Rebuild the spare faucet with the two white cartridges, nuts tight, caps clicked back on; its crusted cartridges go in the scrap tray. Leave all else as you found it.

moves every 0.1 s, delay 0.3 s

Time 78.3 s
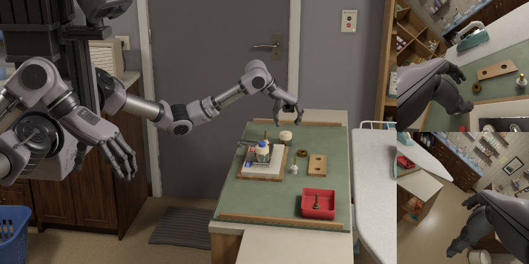C523 R448628502500600500598500478096t515488623i526605624m505606625r484606622l460602603e371627470 L577696715502600498402502482053t515487624i524419625m505419625r489460566l473462559e480684698

L519540501
L512541501
L506533500501500499500
L502520501
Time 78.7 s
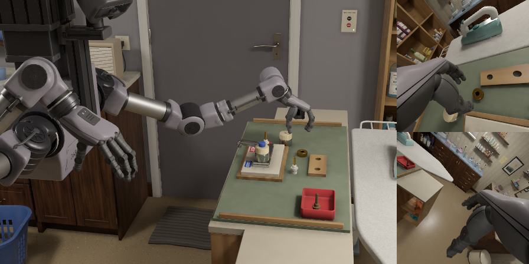C523 R448628502500600500598500478096t515488623i526605624m505606625r484606622l460602603e371627470 L587707715499600499404499471053t515487624i524419625m505419625r489460566l473462559e488679687

L500509500
hold
hold
hold
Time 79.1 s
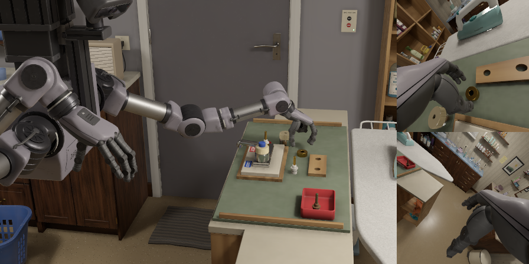C523 R448628502500600500598500478096t515488623i526605624m505606625r484606622l460602603e371627470 L588716715500600500404499471053t515487624i524419625m505419625r489460566l473462559e488680686

hold
L501512500t500496500i500503500m500503500
L501523500t500494500i500505500m500505500
L500525499t500494500m500505500
L500519500t500496500i500505500m500505500
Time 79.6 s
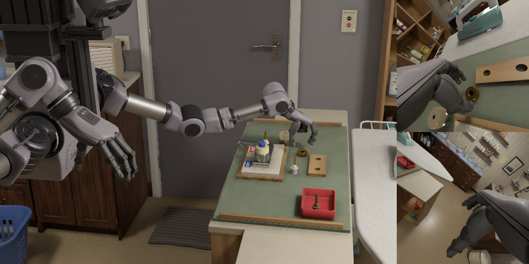C523 R448628502500600500598500478096t515488623i526605624m505606625r484606622l460602603e371627470 L588718715500600500404500471052t515486624i524420625m505419625r489460566l473462559e488680686

L500511501t500496500i500505500m500505500
Li499505500m500505500
Lt500497500i499505500m500505500
Lt500496500i499506500m500505500
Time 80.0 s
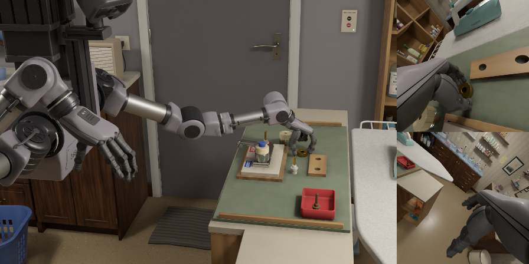C523 R448628502500600500598500478096t515488623i526605624m505606625r484606622l460602603e371627470 L589726715500600500404500471039t515480624i523426625m505426625r489460566l473462559e488681684

Li499506500m500505500
Lt500498499i500503499m500501499
Lt501491498i500505498m500503498r500500498l500500499
L499499500t501484497i499507498m500506498r500500497l500500497
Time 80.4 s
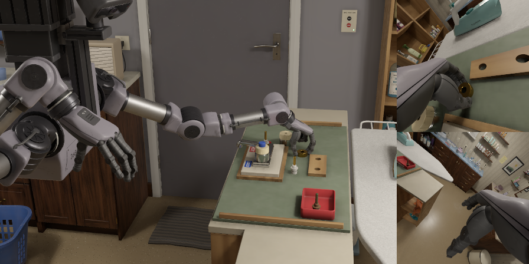C523 R448628502500600500598500478096t515488623i526605624m505606625r484606622l460602603e371627470 L589726715500600500404500471033t515478625i523430626m505431626r489460566l473462559e488681685

L500490500t501483496i499509498m500507498r500500497
L499478500t501483496m500508498r500500497l500500498
L497465500i499510498m500509497r500500497l500500498
L492457499t502484496r500500497l500500498
L484454499r500500497l500500498
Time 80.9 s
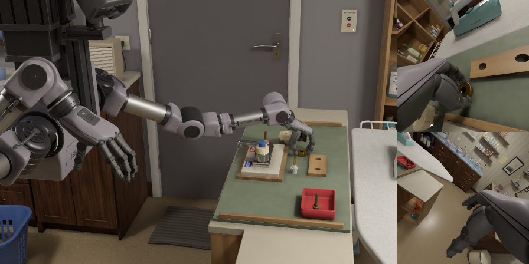C523 R448628502500600500598500478096t515488623i526605624m505606625r484606622l460602603e371627470 L588723715500600500404500471030t515476624i523430625m505431625r489460563l473462556e488681685

L475456499
L462466500500503500500r500499497l500499498
L453480499500505500500
L449493498499505501500
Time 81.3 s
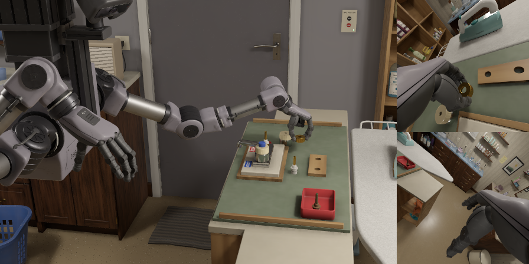C523 R448628502500600500598500478096t515488623i526605624m505606625r484606622l460602603e371627470 L584706715500600500404500471030t515476624i522431625m505432625r489460559l473462554e484683691

L452497498499504501500t502483496r500499499l500499499
L460499498499504501500
L471500498
L484501499
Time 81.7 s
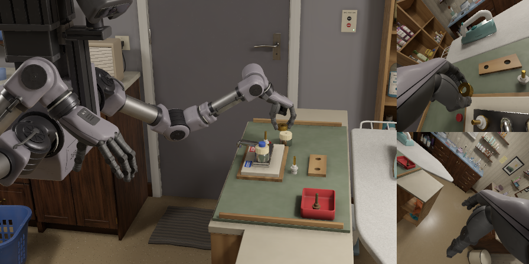C523 R448628502500600500598500478096t515488623i526605624m505606625r484606622l460602603e371627470 L565698715501600500403501476030t515476624i522431625m505432625r488459556l473461552e467690709

hold
hold
hold
L500500500
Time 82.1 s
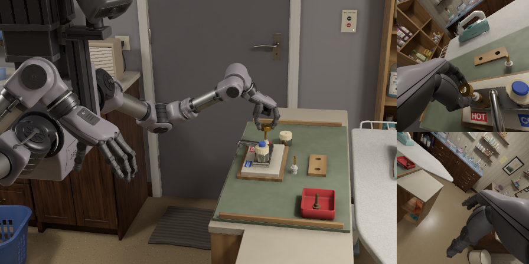C523 R448628502500600500598500478096t515488623i526605624m505606625r484606622l460602603e371627470 L554699715500600500402500479030t515476624i522431625m505432625r488458556l472460552e458688718

hold
hold
L501507500500501501500
L501515500
L501520499
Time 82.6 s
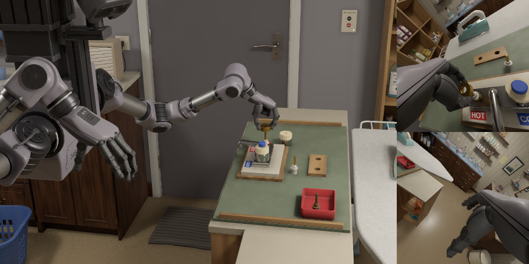C523 R448628502500600500598500478096t515488623i526605624m505606625r484606622l460602603e371627470 L555699715500600500402500479030t515476624i522431625m505432625r488458556l472460552e458688718

L500522500
L500521500
L500518500
L500514500
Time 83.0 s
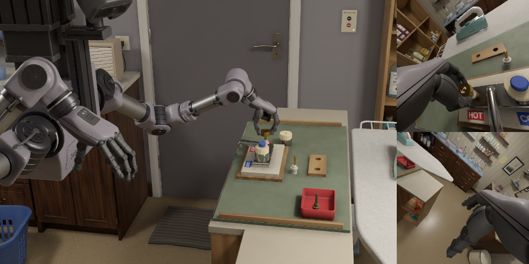C523 R448628502500600500598500478096t515488623i526605624m505606625r484606622l460602603e371627470 L555706715499600500402499480030t515476624i522431625m505432625r488458556l472460552e457691717

L500510500500502500500
L500505500500512500500
L500502500500523500500
L500501500500529500500
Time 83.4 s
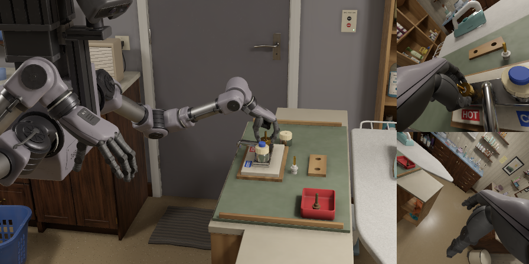C523 R448628502500600500598500478096t515488623i526605624m505606625r484606622l460602603e371627470 L555712715499600500402499481030t515476624i522431625m505432625r488458556l472460552e455693716

L500501500500529500500
L500501500500519499500
hold
hold
